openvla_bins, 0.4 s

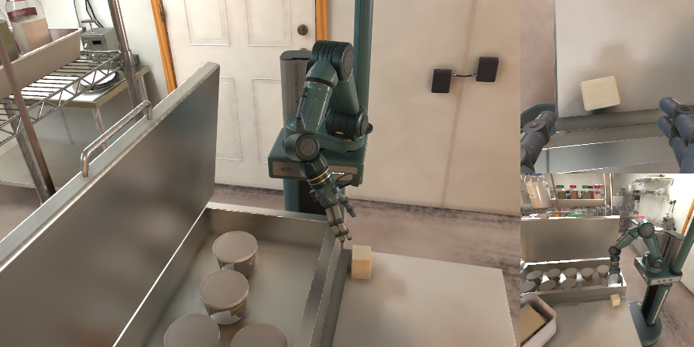R 216 124 1142, 53 82 24, -34 46 -82, 90, tips 0 -53 122, 10 52 123, -10 52 123. Camera 1776, -7 -85 -52

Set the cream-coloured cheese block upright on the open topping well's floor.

140 157 142 142 97 125 218 128 128 128 128 128 128 128 128 128
